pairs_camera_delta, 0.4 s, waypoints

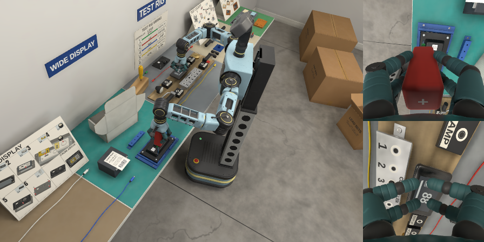R -19 -363 1940, -11 66 74, -97 -22 5, 9, tips 19 -13 109, 19 12 109, -19 13 109, -19 -12 109. L -115 83 1365, -10 65 75, -91 -37 20, 30, tips 19 23 129, 19 -24 130, -19 -25 131, -19 26 131. Base. Camera 1299, 11 -66 -74

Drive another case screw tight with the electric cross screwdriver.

R: position x=+0 y=+0 z=+0 rotation rx=-0.1 ry=+0.0 rz=+0.0 grip=-1 thumb thumb_x=+0 thumb_y=+0 thumb_z=+0 index index_x=+0 index_y=+0 index_z=+0 middle middle_x=+0 middle_y=+0 middle_z=+0 ring ring_x=+0 ring_y=+0 ring_z=+0 | L: position x=+55 y=-77 z=+54 rotation rx=-0.1 ry=+2.9 rz=+2.6 grip=-15 thumb thumb_x=-1 thumb_y=-24 thumb_z=-10 index index_x=+1 index_y=+39 index_z=-21 middle middle_x=+0 middle_y=+41 middle_z=-22 ring ring_x=+0 ring_y=-40 ring_z=-21 | base forward=+0 left=+0 turn_left=+0.0
